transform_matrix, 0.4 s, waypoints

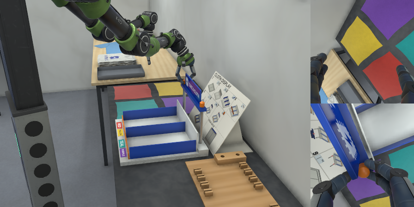R 676 61 240, -1 0 -100, -80 60 1, 9, tips 0 -14 144, 12 12 146, -12 12 145. L 715 438 294, 48 15 -87, -82 -27 -50, 126, tips 0 75 145, 12 -74 147, -12 -74 147. Base. Camera -207 -1196 795, 44 80 -41, 87 -49 -2
right matrix: -0.601 -0.799 -0.009 0.676 -0.799 0.601 0.000 0.061 0.005 0.007 -1.000 0.240; gripper: 0.009; thumb: 0.000 -0.014 0.144; index: 0.012 0.012 0.146; middle: -0.012 0.012 0.145
left matrix: 0.311 -0.823 0.475 0.715 -0.950 -0.270 0.155 0.438 0.001 -0.500 -0.866 0.294; gripper: 0.126; thumb: 0.000 0.075 0.145; index: 0.012 -0.074 0.147; middle: -0.012 -0.074 0.147
base: 0.000 0.000 0.000

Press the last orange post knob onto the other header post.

right matrix: -0.602 -0.799 -0.006 0.676 -0.799 0.602 -0.003 0.062 0.006 0.003 -1.000 0.244; gripper: 0.000; thumb: 0.000 0.007 0.133; index: 0.012 -0.005 0.138; middle: -0.012 -0.003 0.139
